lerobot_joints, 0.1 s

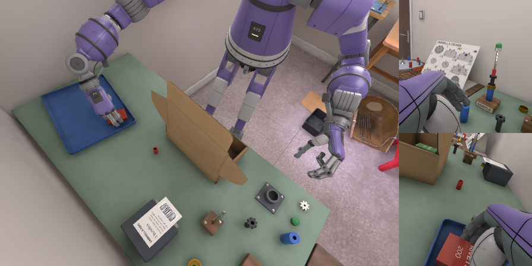R joints 53 51 -40 57 104 -67 -72, 458 -356 21, -17 11 -98, 57 82 0, 46, tips 15 16 124, 23 76 125, 6 77 125, -10 43 56. L joints -21 31 22 134 19 -32 67, 379 320 173, 58 -41 -71, -74 -63 -24, 54, tips 15 -12 124, 24 -81 125, 7 -81 126, -10 -40 66. Torso joints 467. Base. Camera 754 92 686, -51 -16 -85, -46 88 11
{"right_j1.pos": 52.6, "right_j2.pos": 51.2, "right_j3.pos": -40.3, "right_j4.pos": 57.1, "right_j5.pos": 104.0, "right_j6.pos": -66.6, "right_j7.pos": -71.9, "right_grip.pos": 48, "right_thumb_x.pos": 14.9, "right_thumb_y.pos": 15.9, "right_thumb_z.pos": 124.3, "right_index_x.pos": 23.3, "right_index_y.pos": 76.3, "right_index_z.pos": 125.4, "right_middle_x.pos": 5.9, "right_middle_y.pos": 76.7, "right_middle_z.pos": 125.2, "right_ring_x.pos": -10.0, "right_ring_y.pos": 42.9, "right_ring_z.pos": 55.7, "left_j1.pos": -20.8, "left_j2.pos": 30.7, "left_j3.pos": 22.1, "left_j4.pos": 134.0, "left_j5.pos": 19.0, "left_j6.pos": -31.8, "left_j7.pos": 67.3, "left_grip.pos": 56, "left_thumb_x.pos": 14.9, "left_thumb_y.pos": -12.4, "left_thumb_z.pos": 124.1, "left_index_x.pos": 24.3, "left_index_y.pos": -81.2, "left_index_z.pos": 125.2, "left_middle_x.pos": 6.6, "left_middle_y.pos": -81.4, "left_middle_z.pos": 125.6, "left_ring_x.pos": -9.8, "left_ring_y.pos": -40.0, "left_ring_z.pos": 65.6, "t1.pos": 466.8, "forward.pos": 0.0, "left.pos": 0.0, "turn_left.pos": 0.0}

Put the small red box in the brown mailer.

{"right_j1.pos": 51.0, "right_j2.pos": 57.5, "right_j3.pos": -41.6, "right_j4.pos": 68.3, "right_j5.pos": 105.8, "right_j6.pos": -63.0, "right_j7.pos": -64.7, "right_grip.pos": 32, "right_thumb_x.pos": 15.8, "right_thumb_y.pos": 26.1, "right_thumb_z.pos": 123.2, "right_index_x.pos": 23.4, "right_index_y.pos": 70.3, "right_index_z.pos": 125.1, "right_middle_x.pos": 5.6, "right_middle_y.pos": 72.7, "right_middle_z.pos": 124.6, "right_ring_x.pos": -10.0, "right_ring_y.pos": 42.9, "right_ring_z.pos": 55.6, "left_j1.pos": -21.0, "left_j2.pos": 30.7, "left_j3.pos": 22.2, "left_j4.pos": 134.1, "left_j5.pos": 19.1, "left_j6.pos": -31.7, "left_j7.pos": 67.3, "left_grip.pos": 56, "left_thumb_x.pos": 14.7, "left_thumb_y.pos": -12.5, "left_thumb_z.pos": 124.1, "left_index_x.pos": 24.3, "left_index_y.pos": -81.2, "left_index_z.pos": 125.2, "left_middle_x.pos": 6.6, "left_middle_y.pos": -82.0, "left_middle_z.pos": 125.6, "left_ring_x.pos": -9.8, "left_ring_y.pos": -40.2, "left_ring_z.pos": 65.3, "t1.pos": 466.9, "forward.pos": 0.0, "left.pos": 0.0, "turn_left.pos": 0.0}
